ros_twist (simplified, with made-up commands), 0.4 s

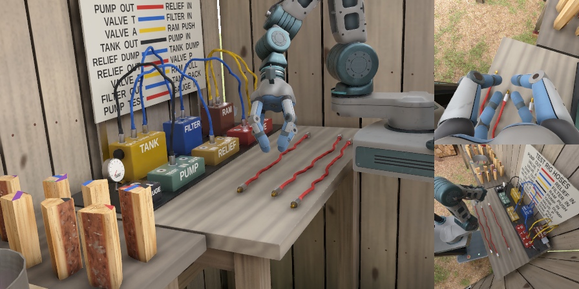R 281 335 142, -28 48 -83, 91 -15 -39, 33, tips 0 -26 158, 26 0 157, 0 26 158, -26 0 157. Base. Camera -335 1281 445, 62 -74 -26, -78 -63 -7

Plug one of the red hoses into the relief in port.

twist: {linear: {x: -0.037, y: -0.001, z: -0.019}, angular: {x: 0.12, y: 0.06, z: -0.15}}
gripper: {position: 0.034}
thumb: {thumb_x: 0.000, thumb_y: 0.000, thumb_z: 0.000}
index: {index_x: 0.000, index_y: 0.000, index_z: 0.000}
middle: {middle_x: 0.000, middle_y: 0.000, middle_z: 0.000}
ring: {ring_x: 0.000, ring_y: 0.000, ring_z: 0.000}
cmd_vel: {linear: {x: 0.000, y: 0.000}, angular: {z: 0.000}}
